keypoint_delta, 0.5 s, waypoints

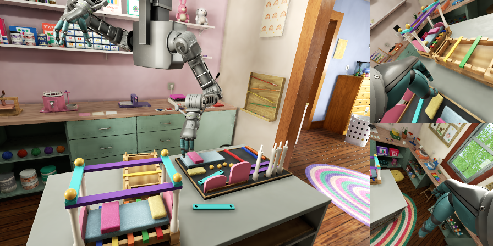R -448 -10 867, 0 100 0, -56 0 -83, 96, tips 15 -12 123, 21 106 124, 4 106 125, -13 107 122. L 26 395 739, 0 100 0, 18 0 98, 13, tips 15 -27 125, 15 -67 126, 6 -43 73, -10 -40 66. Base. Camera 507, 2 34 94, 100 -6 0

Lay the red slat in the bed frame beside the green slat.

R500500500500500500500500500 L665513604519500497481500505t500501500i500500500m500500501r500500500 B500500500
